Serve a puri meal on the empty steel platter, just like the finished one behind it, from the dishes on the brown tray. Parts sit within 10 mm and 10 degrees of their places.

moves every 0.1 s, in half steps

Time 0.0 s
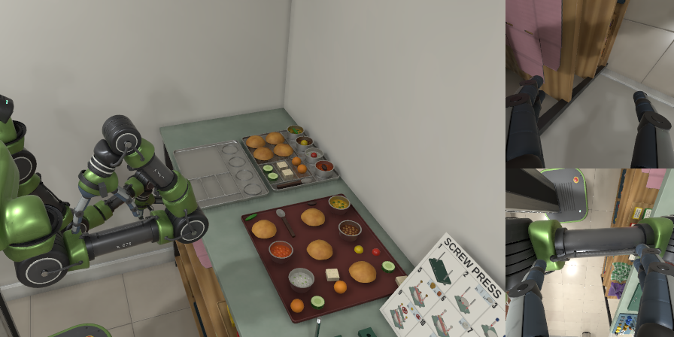C536 R419701480500600500586500551126t500425646i512574647m488574647e464723505 L407854658530588537421545457126t500575645i512426647m488426647e346803580

R498500499 L498498499
L498502493
L496510485
L491520466500502500500
L484530445497504500500
L475538426494506501500
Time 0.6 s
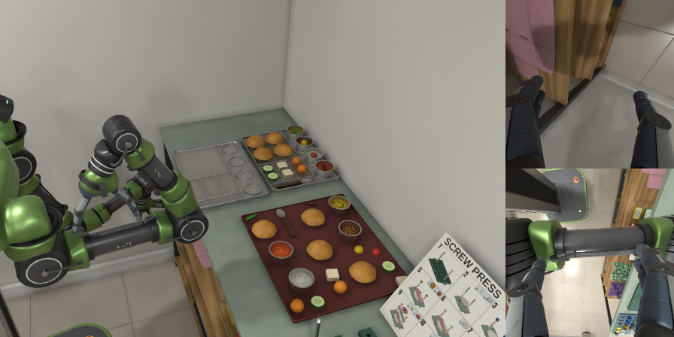C536 R419701481500600500586500551126t500425646i512574647m488574647e464723506 L406857653530588536421545458126t500575645i512426647m488426647e344804577

L467544415493506502500
L461546408492506504500
L457546405494506505500
L454544405494506505500
L451540405492506504500
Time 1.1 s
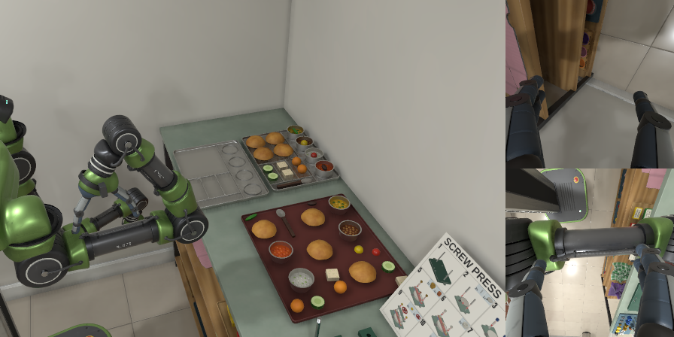C536 R419701480500600500586500551126t500425646i512574647m488574647e464723506 L398867633529591531418540460126t500575645i512426647m488426647e333808564

L450536410492506504500
L451530418495506504500
L459524431496504502500
L467516448496504502500
L478510466
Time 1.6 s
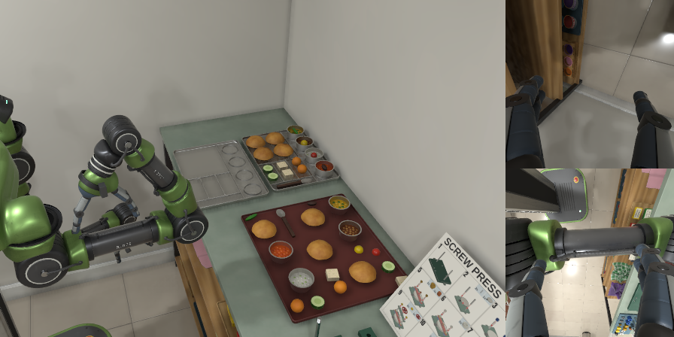C536 R419701480500600500586500551126t500425646i512574647m488574647e464724506 L388873617528592526416537461126t500575645i512426647m488426647e322808553

L489504482
hold
hold
hold
R497498498
R497494498 L497494500
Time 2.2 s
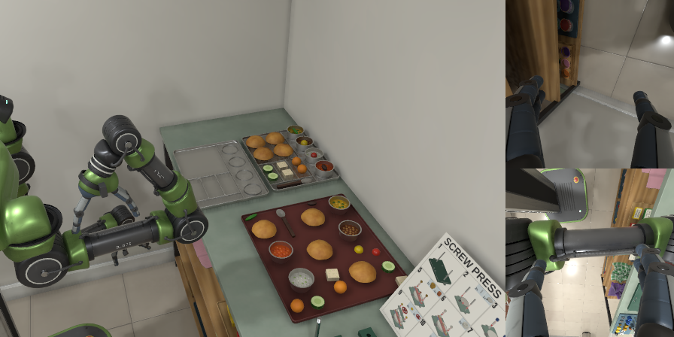C536 R419701480500600500586500551126t500425646i512574647m488574647e464724506 L387874614528593525415536461126t500575645i512426647m488426647e320808552

R498484499e500486500 L497484500e502486501
R498474499e500476500 L498472499e502474501
R498462499e500466500 L500462500e503460502
R497454498e500456500 L500454500e503454502
R498444499e500446500 L500442500e502450501
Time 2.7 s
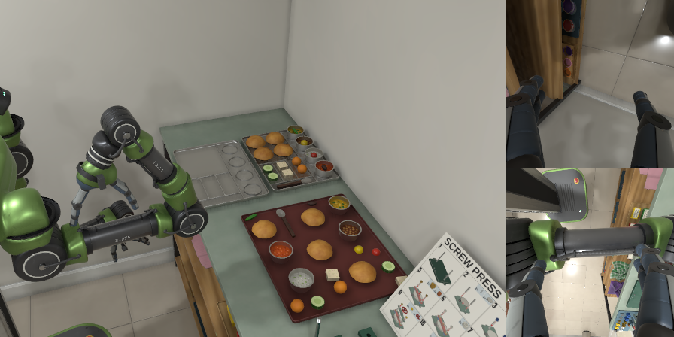C536 R419695480500600500586500551126t500425646i512574647m488574647e464717506 L387868614528593525415536461126t500575645i512426647m488426647e320803552

R498436499e500440500 L498436499e502448501
R498438499e500440500 L498436499e502448501
R498442499e500444500 L498442499e502448501
R498446499e500450500 L500448500e502448501
R498448499e500450500 L500448500e502448501
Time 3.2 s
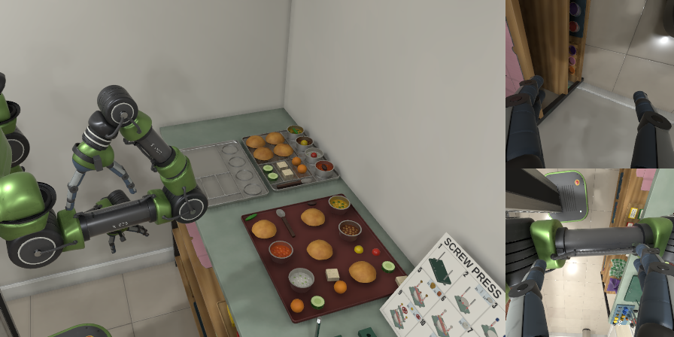C536 R419681480500600500586500551126t500425646i512574647m488574647e464705506 L387854614528593525415536461126t500575645i512426647m488426647e320791552

R497450498e500452500 L500450500e502448501
R497448498e500450500 L498448499e502448501
R497450498e500452500 L498448499e502448501
R498446499e500450500 L498446499e502448501
R498448499e499452502 L498448499e502448501
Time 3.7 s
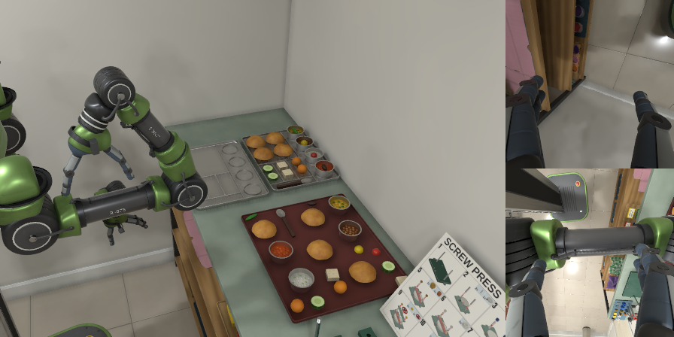C536 R419669480500600500586500551126t500425646i512574647m488574647e464693505 L387843614528593525415536461126t500575645i512426647m488426647e320780552

R498446499e499450502 L498446499e502448501
R497450500e499452502 L498448499e502448501
R497448500e500450500 L500448500e502448501
R498448499e500450500 L500448500e503448502
R497448498e500452500 L500450500e503448502
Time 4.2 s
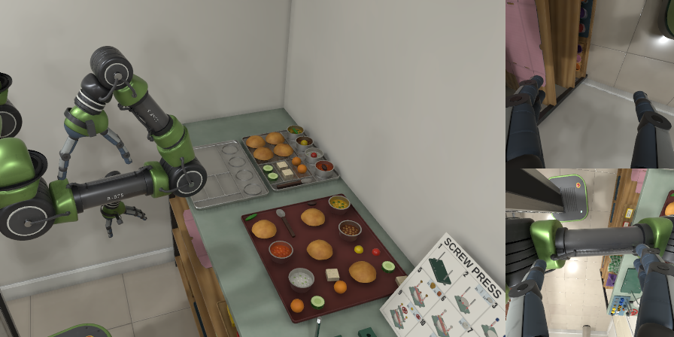C536 R419658480500600500586500551126t500425646i512574647m488574647e464682506 L387832614528593525415536461126t500575645i512426647m488426647e320769552

R497446498e500450500 L498446499e502448501
R497448498e500450500 L498446499e502448501
R498446499e500450500 L498446499e502448501
R498448499e500452500 L498448499e502448501
R498448499e500450500 L498448499e502448501
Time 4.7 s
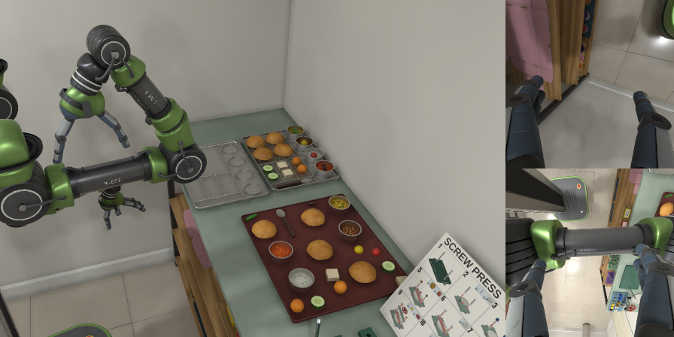C536 R419647480500600500586500551126t500425646i512574647m488574647e464671506 L387820614528593525415536461126t500575645i512426647m488426647e320757552

R498448499e500452500 L498448499e502448501
R497450498e500452500 L498448499e503448502
R497454498e500458500 L498454499e503448502
R497464498e498466499 L500462500e503450502
R498474499 L500474500e503464502
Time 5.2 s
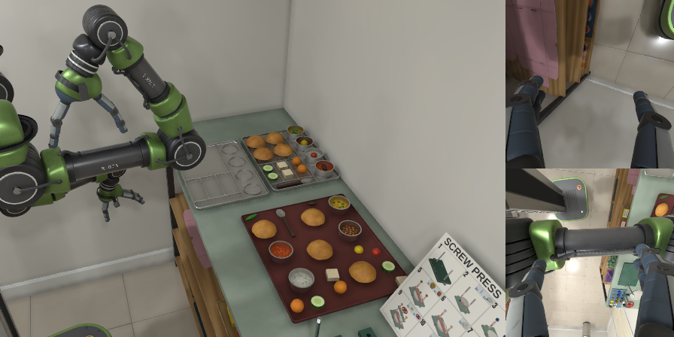C536 R419637480500600500586500551126t500425646i512574647m488574647e464660505 L387811614528593525415536461126t500575645i512426647m488426647e320746552

hold
L498494499
hold
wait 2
B501499502
B503497509
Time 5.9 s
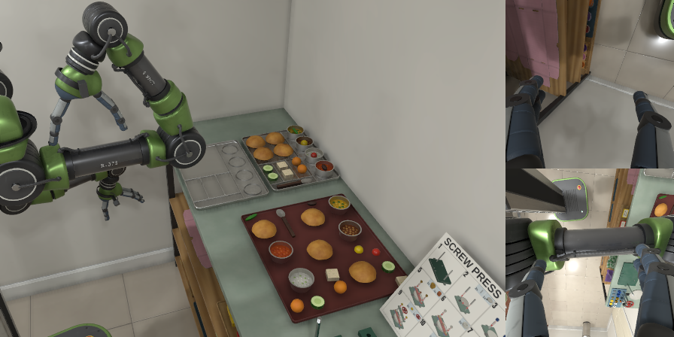C536 R419636480500600500586500552126t500425646i512574647m488574647e464659506 L387810614528593525415536461126t500575645i512426647m488426647e320744552

R498498499 B506493521
L500498500 B509489533
B512485543
B515482552
B518480561
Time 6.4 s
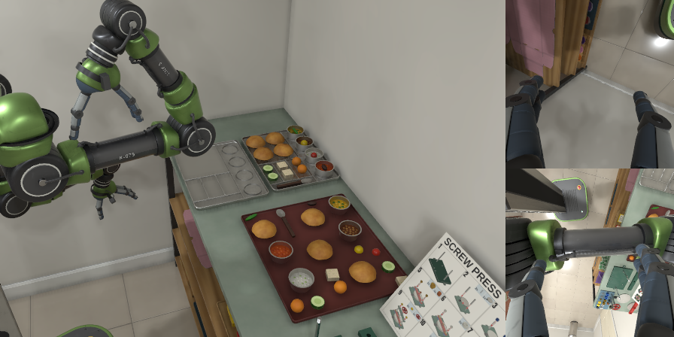C536 R429636489500600500578500563126t500425646i512574647m488574647e470659520 L379810618524593529421536450126t500575645i512426647m488426647e321744547

B521478568
B522477572
B523476575
B523475577
B523475578
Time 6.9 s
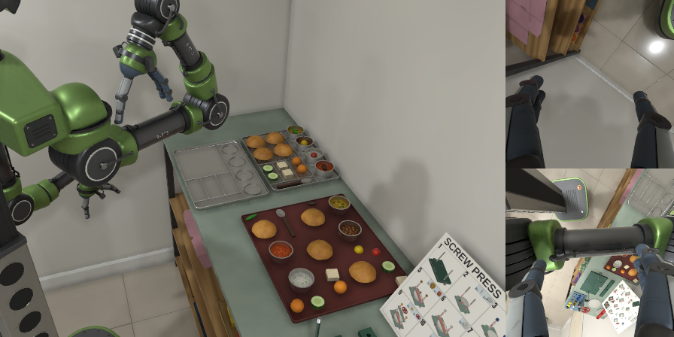C536 R445636512500600500558500582126t500425646i512574647m488574647e476659553 L362810621515593534438536431126t500575645i512426647m488426647e326744537

B523476575
B521477571
B519479565
B517481559
B515484550
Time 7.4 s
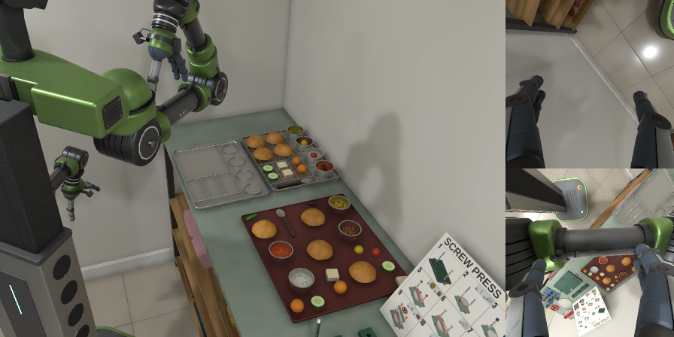C536 R454636536500600500535500594126t500425646i512574647m488574647e473659583 L345810620506593537458536417126t500575645i512426647m488426647e332744530

B512487540
B508490529
B505494518
hold
hold
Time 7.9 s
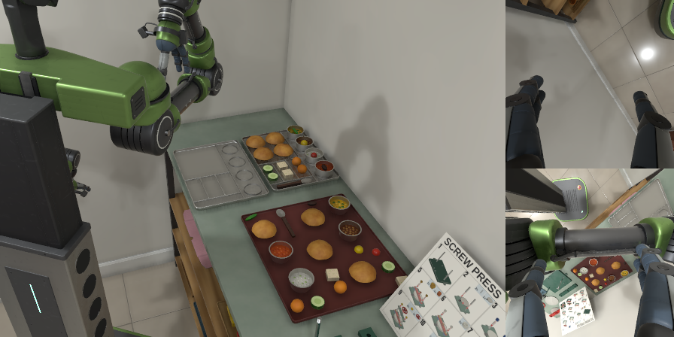C536 R456636545500600500526500597126t500425646i512574647m488574647e470659595 L339810619502593537466536413126t500575645i512426647m488426647e334744527

hold
hold
hold
hold
hold
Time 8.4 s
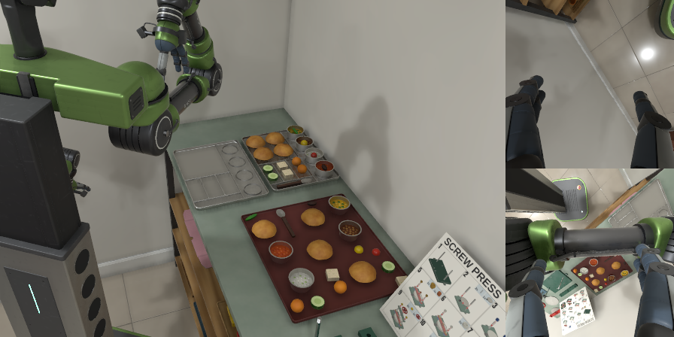C536 R455636545500600500526500597126t500425646i512574647m488574647e470659594 L339810619503593537466536413126t500575645i512426647m488426647e334744528

hold
R500498497498500499500
R504498498490504500500
R510498503478508499500
R521498508462516497500
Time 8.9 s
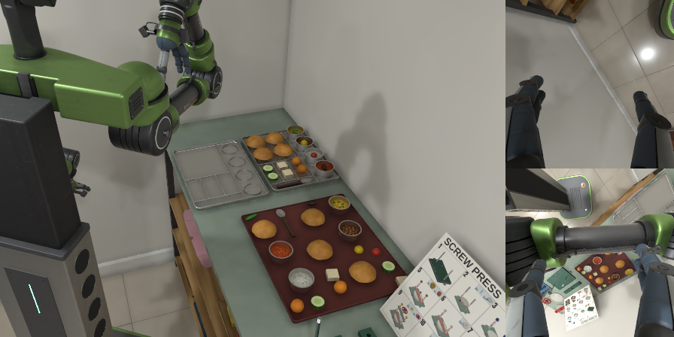C536 R456636545500600494528505596126t500425646i512574647m488574647e470661594 L339810619503593537466536413126t500575645i512426647m488426647e334744527

R533500520446520495500
R546504529428524493500
R554508538413526489500
R561516546402522487500
R565522549399516484500
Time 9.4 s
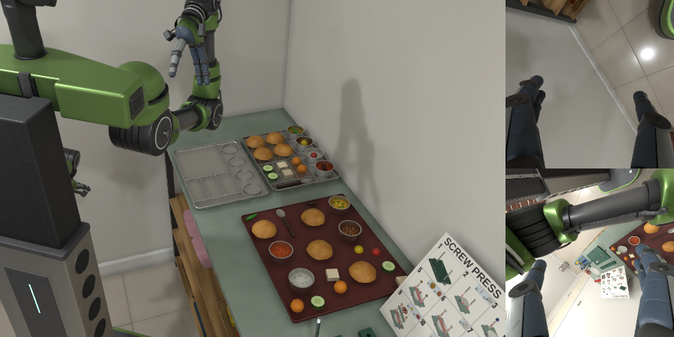C536 R467637552501577437546556569126t500425646i512574647m488574647e471685588 L339810619503593537466536413126t500575645i512426647m488426647e334744528

R566530552398510483500
R567538553398504483500
R566544555398496486500
R566548555398488489500
R566552555399480491500
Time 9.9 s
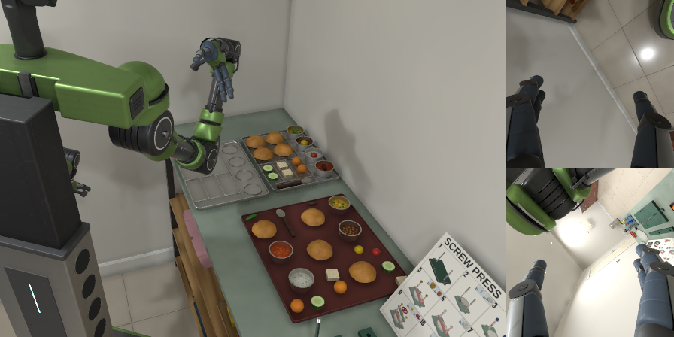C536 R482644563507510401554583512126t500425646i512574647m488574647e467714569 L339810619503593537466536413126t500575645i512426647m488426647e334744527

R568554556399474494500
R568552559400468500500
R567550563404464505500
R568548569406458512500
R571546576408454519500
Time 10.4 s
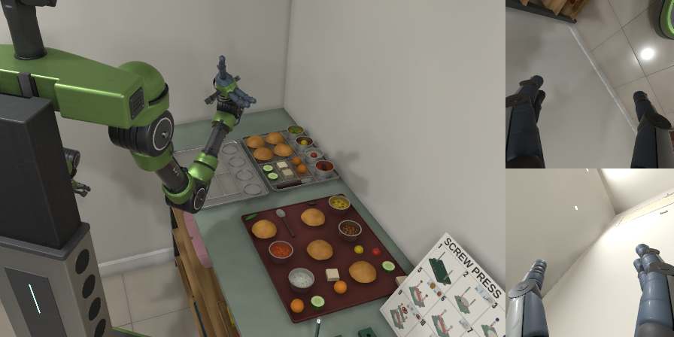C536 R498653578531443424556575466126t500425646i512574647m488574647e459733545 L339809619503593537466536413126t500575645i512426647m488426647e334744527

R573542583411452525500
R575538589413450532500
R576536595418448539500
R575532599422448547500
R570530603422456554500
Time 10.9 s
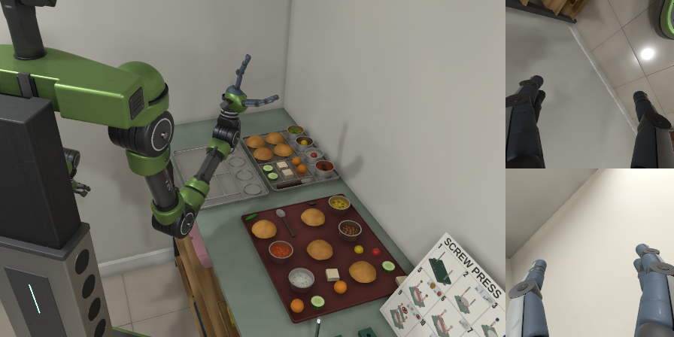C536 R516661600568428487555562444126t500425646i512574647m488574647e452741526 L339809619503593537466536413126t500575645i512426647m488426647e334744528

R562528604418466556500
R551526599413480555500
R545526594409488551500
R540532590407490550500
R541540589410490553500
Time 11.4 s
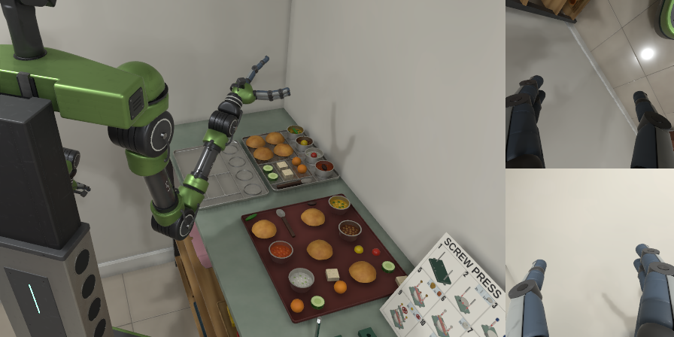C536 R528670623589468533544535417126t500425646i512574647m488574647e452741524 L339809619503593537466536413126t500575645i512426647m488426647e334744528

R546558582420484563500
R552574577432478574500
R554584571442474584500
R551586566447474587500
R545582559447476590500
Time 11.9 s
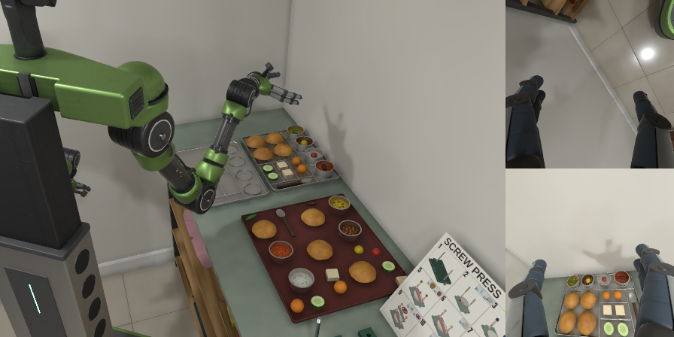C536 R539690641579539548544519412126t500425646i512574647m488574647e466732544 L339810619503593537466536413126t500575645i512426647m488426647e334744528

R543574550447476590500
R539556535449480587500
R536540519452484584500
R526518502459488571500
R517504490467490558500
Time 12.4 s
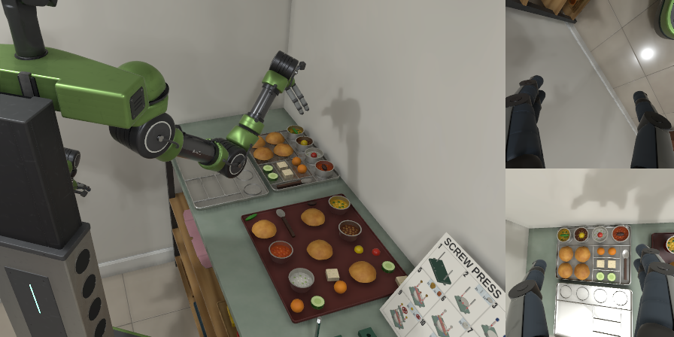C536 R546702647533589531545514412126t500425646i512574647m488574647e489709561 L339810619502593537466536413126t500575645i512426647m488426647e334744527

R510494487478492539500
R504492488486496525500
hold
hold
hold
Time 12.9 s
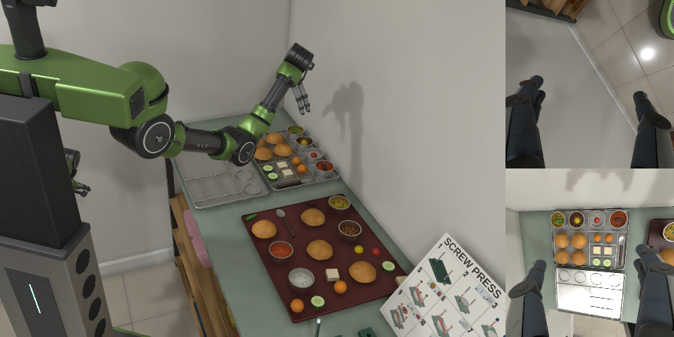C536 R546701645519595524545514412126t500425646i512574647m488574647e496700564 L339809619502593537466536413126t500575645i512426647m488426647e334744527

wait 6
R495496496
hold
hold
hold
hold
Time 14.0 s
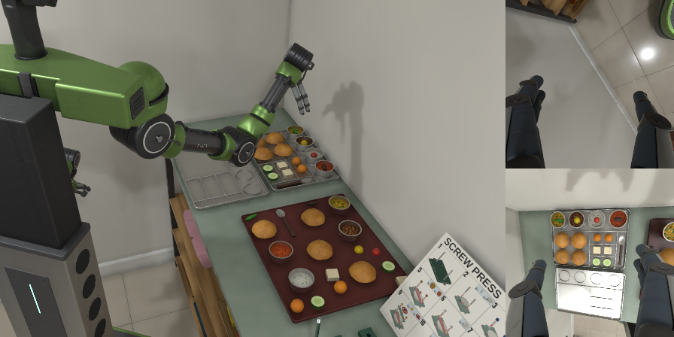C536 R546701645519595524545514412126t500425646i512574647m488574647e496700564 L339809619502593537466536413126t500575645i512426647m488426647e334744527

R508498483496506499500
R519498464491514498500
R533496440486526499500
R543496420483536500500
R552494401478546499500
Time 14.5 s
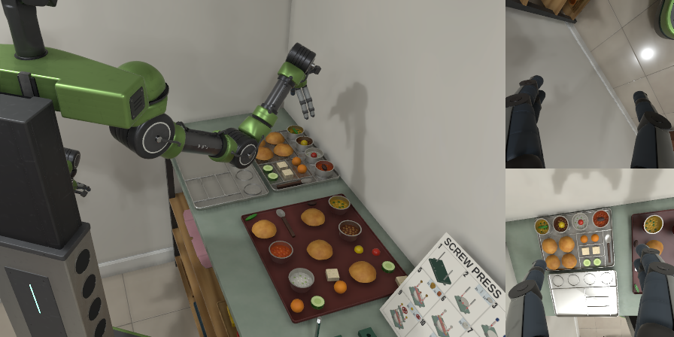C536 R553701634522597513530506405126t500425646i512574647m488574647e497701562 L339809619502593537466536413126t500575645i512426647m488426647e334744527

R556494389477552498500
R556494382477554498500
R555494381478554496500
R556494379476554495500
R556494379476556495500
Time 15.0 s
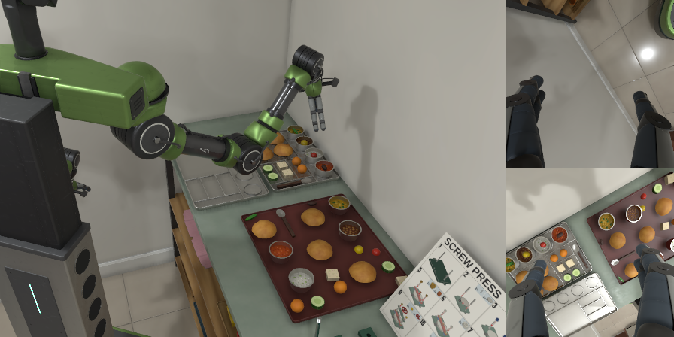C536 R565700608524596487490489401126t500425646i512574647m488574647e501702557 L339809619502593537466536413126t500575645i512426647m488426647e334744527

R556494379476556495500
R555494381476554495500
R554494378476554495500
R554496378476554495500
R554496378476554495500
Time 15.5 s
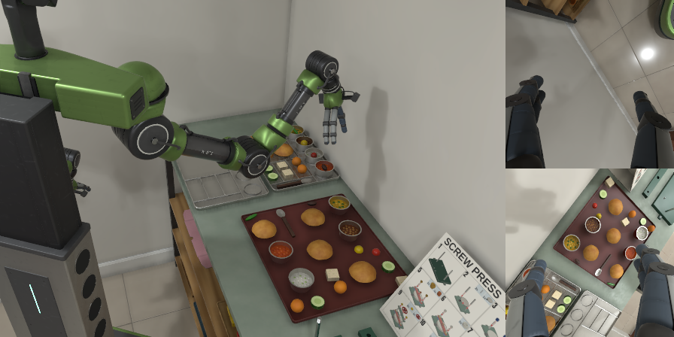C536 R578700582516591462451474417126t500425646i512574647m488574647e506701551 L339809619502593537466536413126t500575645i512426647m488426647e334744527

R553496377476554495500
R553494377476554495500
R553494377478554493500
R550494377479554492500
R547494378479550492500
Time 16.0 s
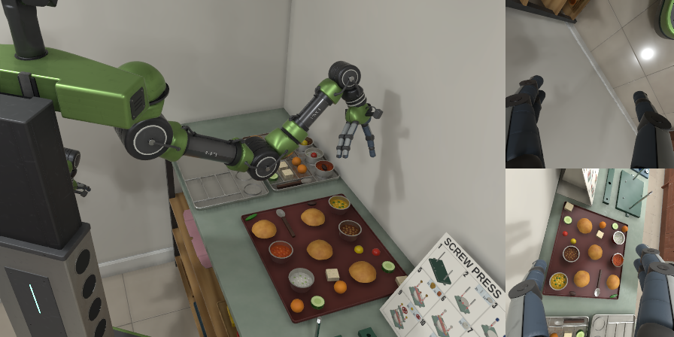C536 R589699555500583444422465448126t500425646i512574647m488574647e513697544 L339809619502593537466536413126t500575645i512426647m488426647e334744527

R539496392482544491500
R532496411485536494500
R520496437489526494500
R511496458492516497500
R504496478495508496500
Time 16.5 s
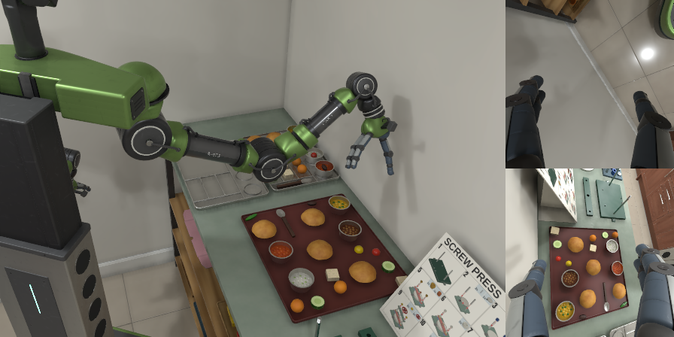C536 R595698539490577438411465471126t500425646i512574647m488574647e518694539 L339809619502593537466536413126t500575645i512426647m488426647e334744528

hold
hold
hold
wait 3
R486500489504496501500t500508500i500492500m500492500
R474504481510490500500t500512500i500488500m500488500
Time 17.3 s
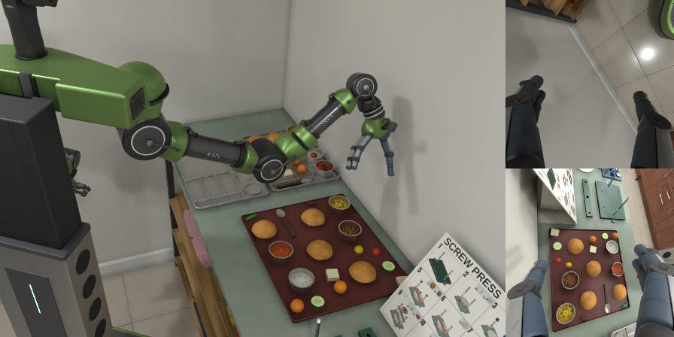C536 R595698538491578438411465470122t500430646i512569647m488569647e518695538 L339809619502593537466536413126t500575645i512426647m488426647e334744528

R459514464516484499500t500511500i500489500m500489500
R448528453520478500500t500510499i500490499m500490499
R435552443524474501500t500511500i500490500m500490500
R429572439526472502500t500506501i500496501m500496501
R429590439528472503500t500502500i500498500m500498500
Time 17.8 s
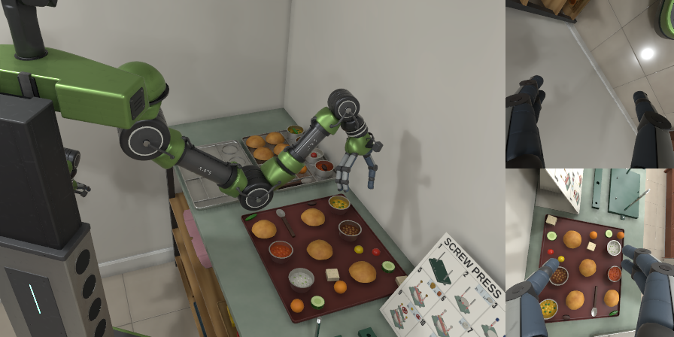C536 R583709527501587451418472449093t500445646i512555647m488555647e509711528 L339809619502593537466536413126t500575645i512426647m488426647e334744528

R432598441528474503500t500504500i500497500m500497500
R435602443526476505500t500515500i500488500m500488500
R437604445525478504500t500501500i500500499m500500499
R438604446524478505500t500510500i500492500m500492500
R438604446524478505500t500494499i500504499m500504499
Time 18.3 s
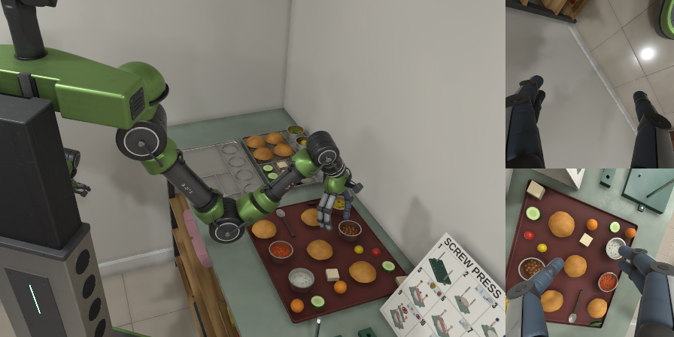C536 R570732516505595469430481431077t500454646i512548647m488548647e491730513 L339809619502593537466536413126t500575645i512426647m488426647e334744528

R438604446525478506500i500503500m500503500
R436602442527478508500
R431598438528478509500
R428588436528476509500
R433568439527478508500
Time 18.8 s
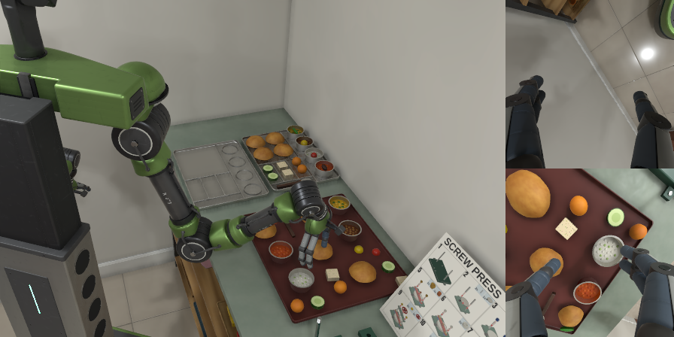C536 R556753504503599489444493417087t500447645i512552647m488552647e471739503 L339809619502593537466536413126t500575645i512426647m488426647e334744528

R441546448524480508500
R457524460518486506500
R470512473511490506500
R484504485
R490500493503498502500
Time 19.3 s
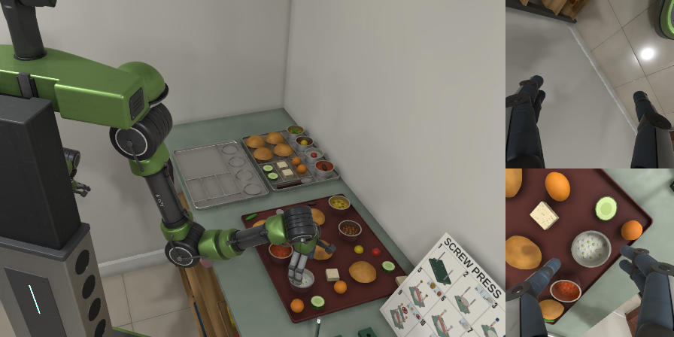C536 R548758497500600500452500412087t500447645i512552647m488552647e465741500 L339809619502593537466536413126t500575645i512426647m488426647e334744528

hold
hold
hold
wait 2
R500518497
R501536496498502499500
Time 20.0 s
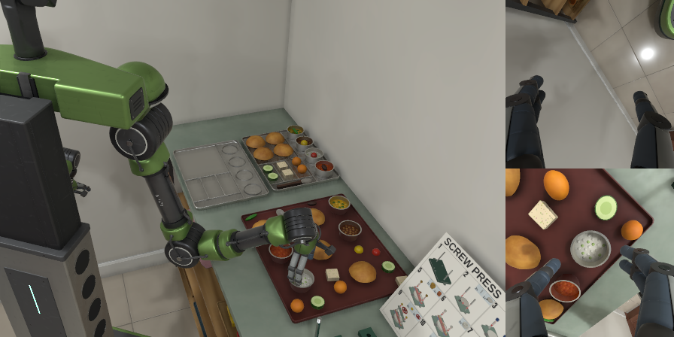C536 R548760497500600501452501412087t500447645i512552647m488552647e465741499 L339809619502593537466536413126t500575645i512426647m488426647e334744528

R499554494
R500558497
R498548499
R498532499
hold
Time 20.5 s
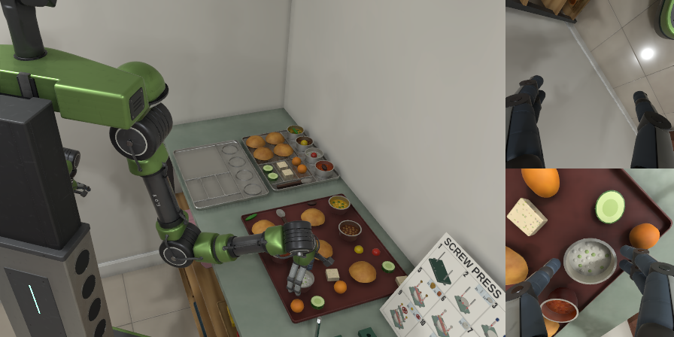C536 R548770497500600500451500413087t500447645i512552647m488552647e461742500 L339809619502593537466536413126t500575645i512426647m488426647e334744528

R498506499
hold
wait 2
Rt500505500i500497500m500497500
Ri500496500m500496500
Rt500505500i500496500m500496500
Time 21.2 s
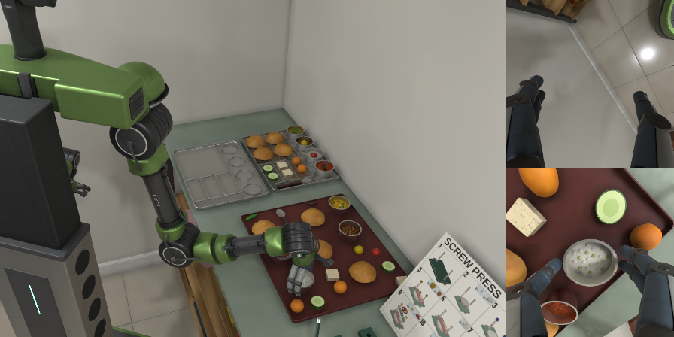C536 R548770497500600500451500413082t500451645i512550647m488550647e460742501 L339809619502593537466536413126t500575645i512426647m488426647e334744528

Rt500505500i500496500m500496500
Rt500505500i500495500m500495500
Rt500505500
Rt500505500i500495500m500495500
Rt500505500i500495500m500495500
Rt500500501i500495500m500500499
Rt500502500i500499500m500499500
Rt500506500i500497500m500496500
Rt500510499i500495500m500493500
R498496499t500510499i500494500
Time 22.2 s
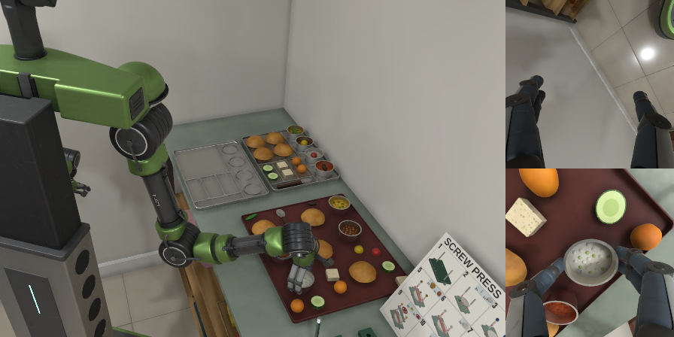C536 R548770497500600500451500413067t500459646i512542647m488544647e460742501 L339809619502593537466536413126t500575645i512426647m488426647e334744528

R497488498i500493499m500492499
R497476498t500509499i500492499
R498456499
R496436505m500492500
R488424533500496500500
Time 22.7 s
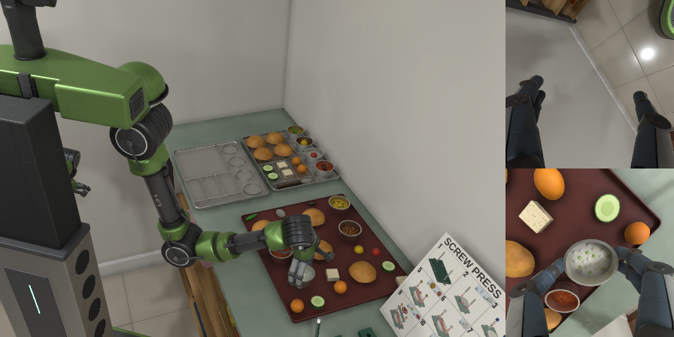C536 R548763497500600500451500413067t500459646i512542647m488543646e462742500 L339809619502593537466536413126t500575645i512426647m488426647e334744528

R476424565500494500500
R466440595499490502500
R460458613500490500500
R457478620502490501500
R456490622502490501500
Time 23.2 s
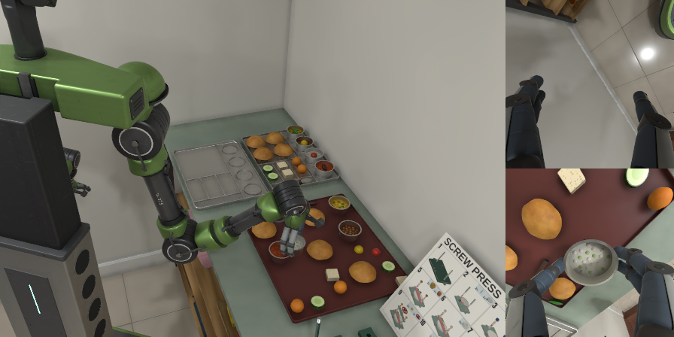C536 R541753519500600499457499410067t500459646i512542647m488543647e461742504 L339809619502593537466536413126t500575645i512426647m488426647e334744528

R457496623502488501500
R456498622502488501500
R457498623503488500500
R456498622501490498500
R458498621501490498500
